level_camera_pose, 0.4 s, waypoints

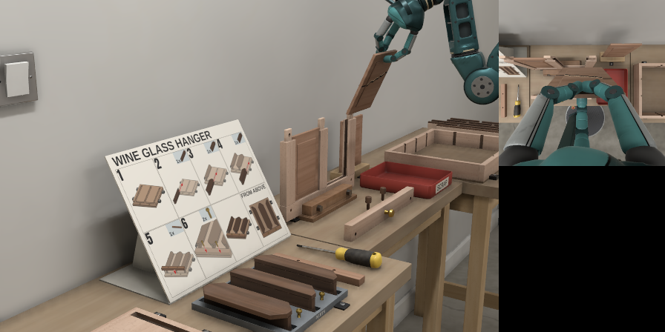R 339 176 1723, -43 85 30, 85 27 45, 2, tips 0 -5 152, 6 3 151, -14 8 151. Base. Camera 574, 0 26 96, 100 1 0
R585544681457585530585527545002t500500500i500500500m500500500 B500500500

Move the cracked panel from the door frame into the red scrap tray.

R604567707457585531585527546015t500521486i476486481m523486484
